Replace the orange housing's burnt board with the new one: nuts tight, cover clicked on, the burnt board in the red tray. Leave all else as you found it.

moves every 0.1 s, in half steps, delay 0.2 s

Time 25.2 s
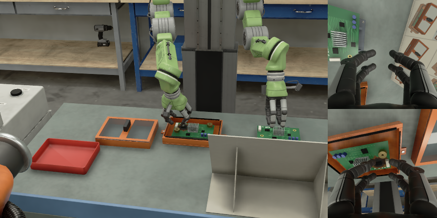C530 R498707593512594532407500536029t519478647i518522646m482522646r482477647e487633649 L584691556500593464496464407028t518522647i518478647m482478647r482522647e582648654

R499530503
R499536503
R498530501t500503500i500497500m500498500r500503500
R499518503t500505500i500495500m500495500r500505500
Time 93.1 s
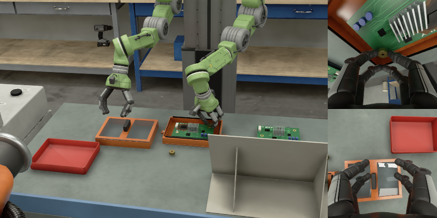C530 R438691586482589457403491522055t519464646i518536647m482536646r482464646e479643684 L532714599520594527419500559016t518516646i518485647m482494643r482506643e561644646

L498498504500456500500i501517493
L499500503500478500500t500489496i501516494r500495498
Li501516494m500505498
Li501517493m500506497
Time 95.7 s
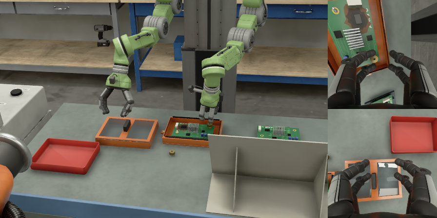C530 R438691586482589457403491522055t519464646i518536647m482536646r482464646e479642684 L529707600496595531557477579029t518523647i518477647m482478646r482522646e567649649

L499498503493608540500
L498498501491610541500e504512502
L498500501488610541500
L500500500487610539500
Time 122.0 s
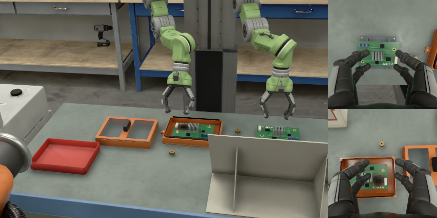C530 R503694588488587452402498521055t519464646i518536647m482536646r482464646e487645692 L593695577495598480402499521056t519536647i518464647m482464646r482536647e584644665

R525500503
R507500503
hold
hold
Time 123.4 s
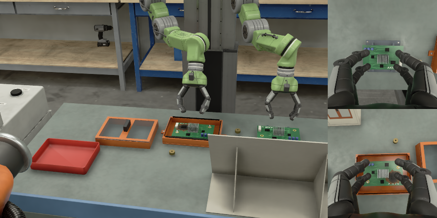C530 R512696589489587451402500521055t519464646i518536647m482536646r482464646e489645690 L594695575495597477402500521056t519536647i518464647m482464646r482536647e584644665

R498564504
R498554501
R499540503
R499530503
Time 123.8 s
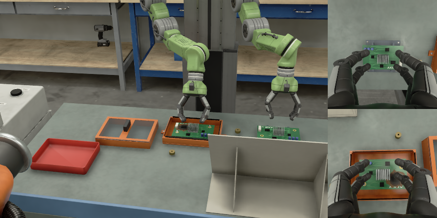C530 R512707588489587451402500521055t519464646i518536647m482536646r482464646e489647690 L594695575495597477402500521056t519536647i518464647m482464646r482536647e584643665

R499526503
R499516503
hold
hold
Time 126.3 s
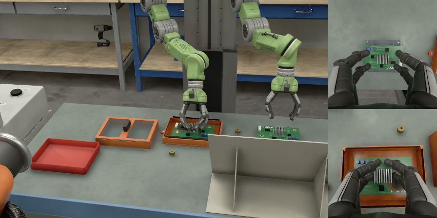C530 R512713589490587451402500521000t519493647i518509647m482529647r482473647e489649690 L594695575495597477402500521056t519536647i518464647m482464646r482536647e584643665

Rt500503499i500495498m500494499r500506499
Rt500513493i500480489m500478493r500522493
Rt500508496i500488494m500486497r500514497
Rt500503499i500495498m500494499r500505499
Rt500502499i500496498r500505499
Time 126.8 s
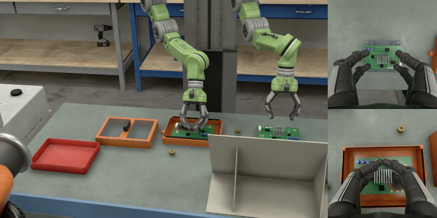C530 R512713589490586451402500521000t519495647i518507646m482527647r482475647e489649690 L594695575495597477402500521056t519536647i518464647m482464646r482536647e584643665

Ri500496498
Rt500502498i500496498
hold
hold
hold
hold
hold
hold
hold
hold
hold
hold
Rt500502499
hold
hold
Ri500497499
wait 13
R499488503
R499476503
R500462500
R496452500
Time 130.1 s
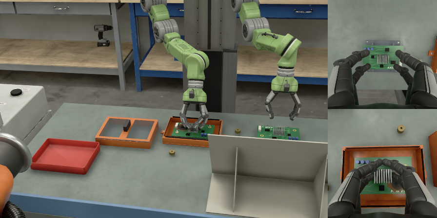C530 R512711589490586451402500521000t519494646i518507646m482527647r482475647e489648690 L594695575495597477402500521056t519536647i518464647m482464646r482536647e584643665

R481436496i500496498
R460432493
R430452483t500503499
R405480478
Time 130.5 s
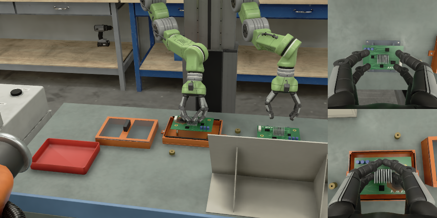C530 R510700588490586451402500520000t519494646i518507646m482527647r482475647e488645691 L594695575495597477402500521056t519536647i518464647m482464646r482536647e584643665

R394496475
R394498475
R394498475
R395498477t500502499i500497499
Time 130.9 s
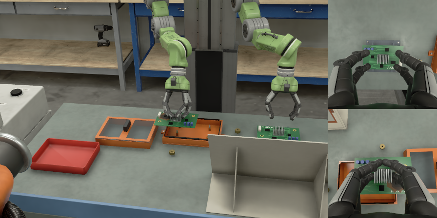C530 R487696582490587451402500520000t519494646i518507646m482527647r482475647e486645690 L594695575495597477402500521056t519536647i518464647m482464646r482536647e584643665

R395498477
R395498477
R394498475
R394498475
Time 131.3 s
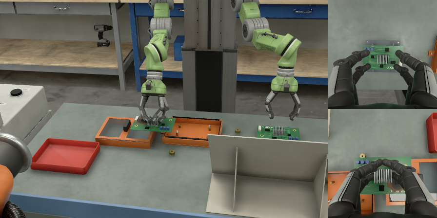C530 R468696577490587451402501520000t519494646i518507646m482527647r482475647e483645684 L594695575495597477402500521056t519536647i518464647m482464646r482536647e584643665

R394496475
R395496477
R397498476
R397498476
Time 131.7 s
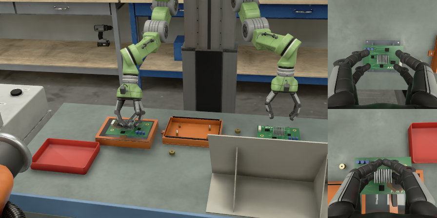C530 R445696572490587451402500520000t519494646i518507646m482527647r482475647e476644674 L594695575495597477402500521056t519536647i518464647m482464646r482536647e584643666

R395496477
R395496477
R397496476
R397498476
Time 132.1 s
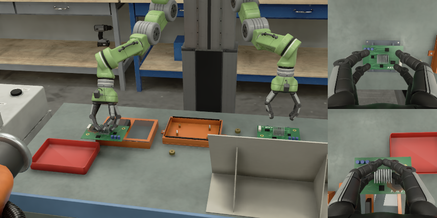C530 R420696565490587451402500520000t519494646i518507646m482527647r482475647e464640663 L594695575495597477402500521056t519536647i518464647m482464646r482536647e584643666

R397500476
R405504478
R438518485
R472528494
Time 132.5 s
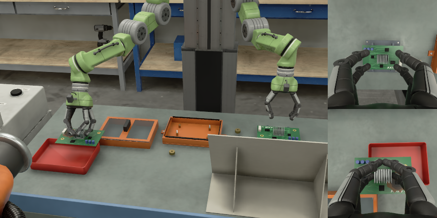C530 R400697560490587451402501520000t519494646i518507646m482527647r482475647e450633652 L594695575495597477402500521056t519536647i518464647m482464646r482536647e584643666

R496522500
hold
hold
hold
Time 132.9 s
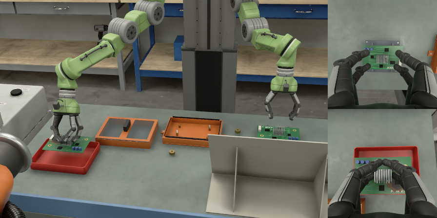C530 R394702559490587451402500520000t519494646i518507646m482527647r482475647e447632650 L594695575495597477402500521056t519536647i518464647m482464646r482536647e584643666

hold
hold
R503498501
hold
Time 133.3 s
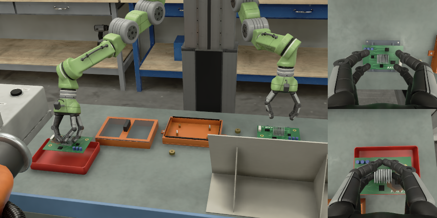C530 R394702559490586451402500521000t519494646i518507646m482527647r482475647e447632650 L594695575495597477402500521056t519536647i518464647m482464646r482536647e584643666

hold
hold
hold
hold
Rt500503499
hold
hold
hold
hold
Rt500502499
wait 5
R506512501
R508530502
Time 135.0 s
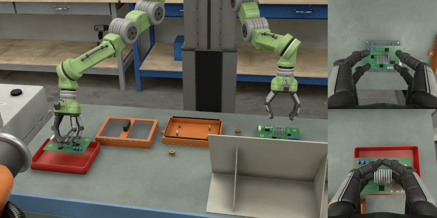C530 R394702559490586451402500521000t519494646i518507646m482527647r482475647e447632650 L594695575495597477402500521056t519536647i518464647m482464646r482536647e584643666

R507544503
R504550502
R502540503
R502526503
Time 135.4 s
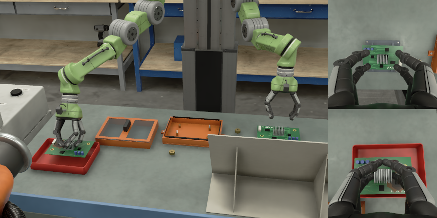C530 R395709559490587451402500521000t519494646i518507646m482527647r482475647e446634649 L594695575495597477402500521056t519536647i518464647m482464646r482536647e584643666

R502518503
R502514503
R502506503t500495500i500504500m500497499r500502499
Rt500481501i500517501m500502500r500497500
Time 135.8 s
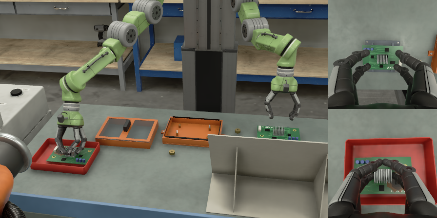C530 R395716559490586451402500521000t519494646i518507646m482527647r482475647e446635647 L594695575495597477402500521056t519536647i518464647m482464646r482536647e584643666

Rt500476501i500526501m500505500r500493500
Rt500477500m500506500r500493500
hold
Rt500495500m500502500
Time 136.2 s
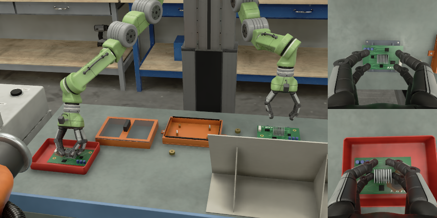C530 R395716559490586451402500521034t519475647i518525647m482530647r482471647e446635648 L594695575495597477402500521056t519536647i518464647m482464646r482536647e584643666

Rt500499500
Rt500501500i500500499
hold
hold
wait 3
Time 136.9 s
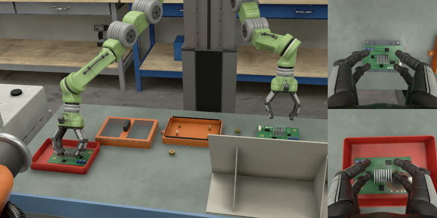C530 R395716559490586451402500521050t519467646i518533646m482533647r482467647e446635647 L594695575495597477402500521056t519536647i518464647m482464646r482536647e584643666

hold
R502476503 L501498502
R502452503501498502500t500503500i500498500m500497500r500503500 L500496504
R506426506503488508500t500508500i500492500m500491500r500509500
R514414510505472516500t500503499i500495499m500495499r500505499
R524434518508448531500t500514496i500480495m500480494r500520494
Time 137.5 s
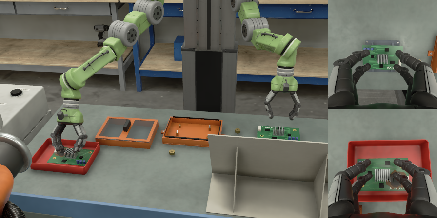C530 R395708559489587451402498517045t519470647i518531646m482530647r482469647e448634650 L594695576495597477402500521056t519536647i518464647m482464646r482536647e584643666

R531466523511426543500t500503500i500498500m500497500r500503500e529526527 Le501498497
R535486525514416548500t500502501i500498501m500498501r500502501e529532527
R532490524514414548500t500501501i500497501m500497501r500503501
R532494524514416548500t500515495i500477492m500478492r500522492
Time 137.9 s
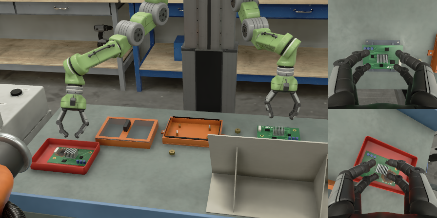C530 R401698563488587452409471470029t519477646i518522645m482521646r482479646e454638656 L594695576495597477402500521056t519536647i518464647m482464646r482536647e584643666

R533494526514414548500t500502500i500497500m500497500r500503500
R534494528513416546500t500497502i500506502m500507502r500493502
R533492526513416546500
R533494526516416547500i500508502
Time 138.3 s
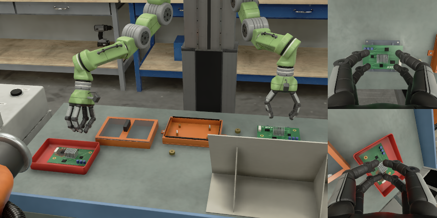C530 R408697569487587453458452423017t519482645i518514644m482514645r482486645e460644662 L594695576495597477402500521056t519536647i518464647m482464646r482536647e584643666

R533492526516414547500
R533494526516416547500t500499500
R532492524516416547500
R532492524516416547500
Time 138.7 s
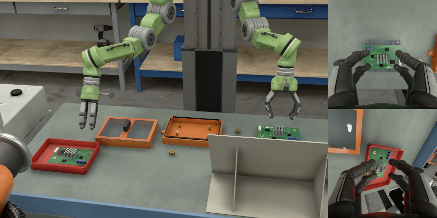C530 R415696574486587454527458413028t519478647i518522646m482522646r482478646e465648668 L594695576495597477402500521056t519536647i518464647m482464646r482536647e584643666

R533494526518416546500
R533494526516416544500
R533494526516414544500
R532494524518414546500
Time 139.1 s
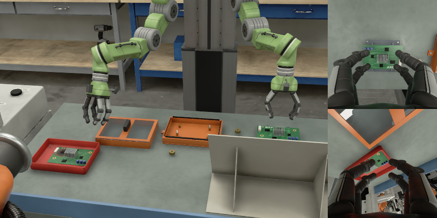C530 R422694579484588455583487445029t519477647i518522646m482522646r482478646e470651673 L594695576495597477402500521056t519536647i518464647m482464646r482536647e584643666

R532492524518416546500
R533492526519416545500
R533492526518416543500
R533492526519414545500
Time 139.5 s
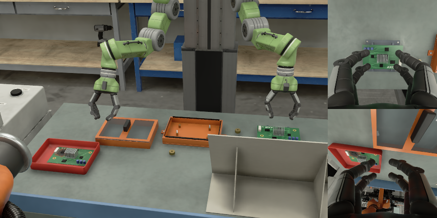C530 R428693584483588456598521505029t519477647i518522646m482522646r482478646e474654679 L594695576495597477402500521056t519536647i518464647m482464646r482536647e584643666

R532494524519414545500
R532494524518416543500
R530494524519420540500
R526494522516434532500
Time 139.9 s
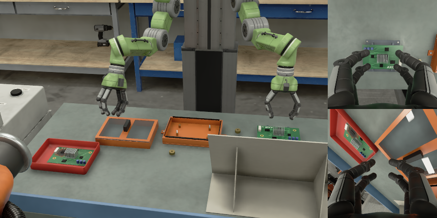C530 R435692589482588456565544562029t519477647i518522646m482522646r482478646e478656684 L594695576495597477402500521056t519536647i518464647m482464646r482536647e584643666

R520496516511452524500
R510498508506472513500
R502500503503490505500
hold
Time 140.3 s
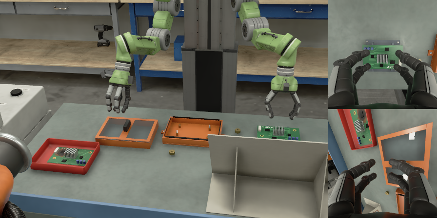C530 R439691592481588457527547584029t519477647i518522646m482522646r482478646e480657687 L594695576495597477402500521056t519536647i518464647m482464646r482536647e584643666

hold
hold
hold
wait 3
L501516502
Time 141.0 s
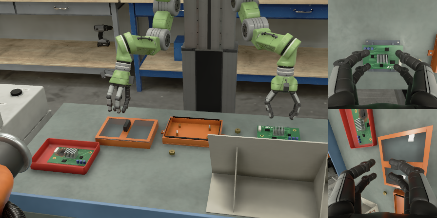C530 R439691592481588457528546584029t519477647i518522646m482522646r482478646e480657687 L594695576495597477402500521056t519536647i518464647m482464646r482536647e584643666

L501536502
L498554501
L498560501
L498554501
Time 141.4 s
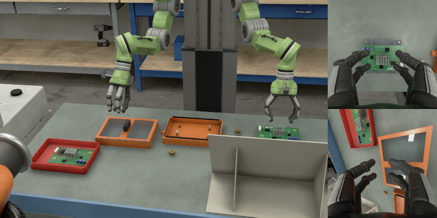C530 R439691592481588457528546584029t519477647i518522646m482522646r482478646e480657687 L594702575495597477402500521056t519536647i518464647m482464646r482536647e584645666

L500540500
L499532503
L500526504
L499514503
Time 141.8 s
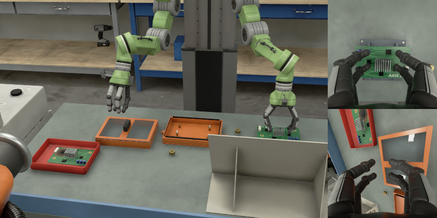C530 R439691592481588457528546584029t519477647i518522646m482522646r482478646e480657687 L594712575495597477402500521056t519536647i518464647m482464646r482536647e584648666

L501504502
hold
Lt500497500i500503500m500503500r500497500
Lt500494500i500505500m500505500r500495500
hold
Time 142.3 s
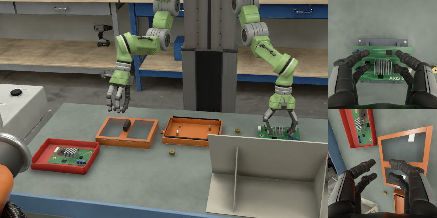C530 R439691592481588457528546584029t519477647i518522646m482522646r482478646e480657687 L594714575495597477402500521054t519535647i518465647m482465646r482535647e584649666

Lt500494500i500505500m500505500r500495500
Lt500494500i500505500m500505500r500495500
Lt500494500i500505500m500505500r500495500
Lt500494500i500505500m500505500r500495500
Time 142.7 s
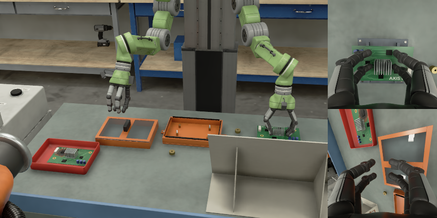C530 R439691592481588457528546584029t519477647i518522646m482522646r482478646e480657687 L594714575495597477402500521042t519528647i518470647m482470647r482530647e584649666

Lt500494500i500505500m500505500r500495500
Lt500494500i500505500m500505500r500499500
Lt500494500i500505500m500499500
Lt500494500i500505500m500499500
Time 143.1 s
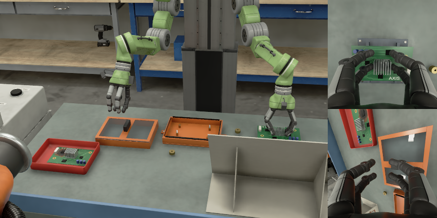C530 R439691592481588457528546584029t519477647i518522646m482522646r482478646e480657687 L594714575495597477402500521027t519520647i518477647m482474647r482527647e584649666

Lt500494500i500505500
Lt500494500i500505500
Lt500494500i500505500
Lt500494500i500505500
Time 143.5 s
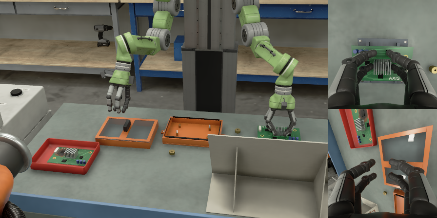C530 R439691592481588457528546584029t519477647i518522646m482522646r482478646e480657687 L594714575495597477402500521016t519513647i518482647m482472647r482527647e584649666

Lt500494500i500505500
Lt500494500i500505500
Li500505500
Li500505500
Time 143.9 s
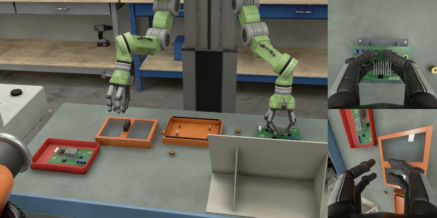C530 R439691592481588457528546584029t519477647i518522646m482522646r482478646e480657687 L594714575495597477402500521003t519506647i518487647m482472647r482527647e584649666

Li500505500
Li500506500
Lt500498499i500502499m500502499r500498499
Lt500495497i500505497m500506498r500493498
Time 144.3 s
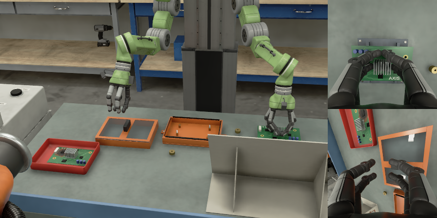C530 R439691592481588457528546584029t519477647i518522646m482522646r482478646e480657687 L594714575495597477402500521000t519505647i518491648m482472647r482527647e584649666

Li500505497
Lt500495498m500506499r500494499
hold
hold
hold
Li500505498
Lt500496498
hold
Lt500497498
Li500505498
hold
hold
Li500504498
hold
hold
Lt500497499
hold
Lt500498499
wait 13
Li500503499
hold
L499488503
L498472501
L493450500
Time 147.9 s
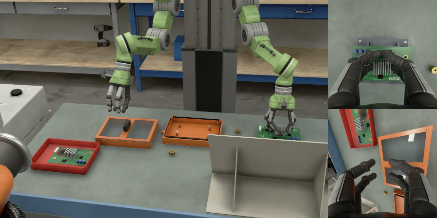C530 R439691592481588457528546584029t519477647i518522646m482522646r482478646e480657687 L594714576495597477402500521000t519504646i518491646m482474647r482526647e584649666

L481436500
L450448499
L415472497
L396490498500500500500
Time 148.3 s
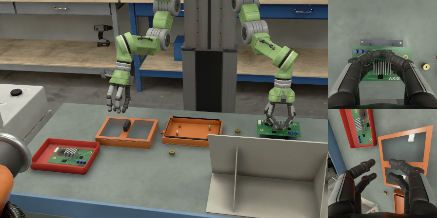C530 R439691592481588457528546584029t519477647i518522646m482522646r482478646e480657687 L591703575495597476402500521000t519504646i518491646m482474647r482526647e583645667

Re499498498 L394496497e486504493
L392498503
L394498509
L395498518
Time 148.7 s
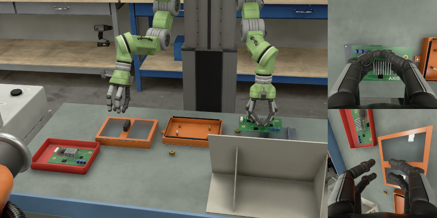C530 R439691592481589458528546584029t519477647i518522646m482522646r482478646e480657687 L567701574496597476402501521000t519504646i518491646m482474647r482526647e580645666

L395498522
L397498525
L398498530
R501498502 L399498532
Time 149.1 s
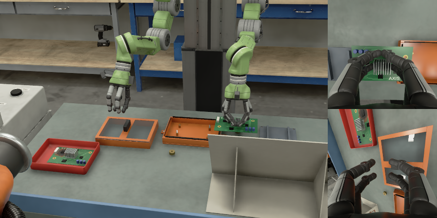C530 R439691592481588457528546584029t519477647i518522646m482522646r482478646e480657687 L547701578496597476402501521000t519504646i518491646m482474647r482526647e576644665

L400498533
L402500532
L406502532
L432512524
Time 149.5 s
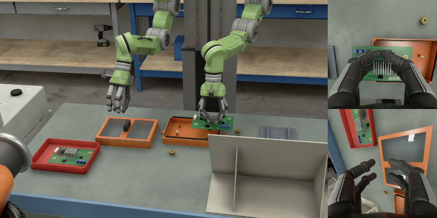C530 R439691592481588457528546584029t519477647i518522646m482522646r482478646e480657687 L522701585495597476402501521000t519504646i518491646m482474647r482526647e570643663

L462520515
L485516507
hold
hold
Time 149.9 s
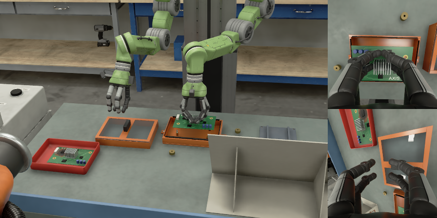C530 R439691592481588457528546584029t519477647i518522646m482522646r482478646e480657687 L512705588495597476402500521000t519504646i518491646m482474647r482526647e566643661

hold
hold
hold
hold
